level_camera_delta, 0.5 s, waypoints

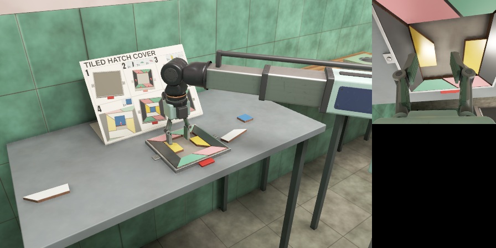R -39 501 852, 0 100 0, 88 0 47, 52. Base. Camera 1384, -1 47 88, 100 3 0

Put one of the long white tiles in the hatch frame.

R642495553500603500499
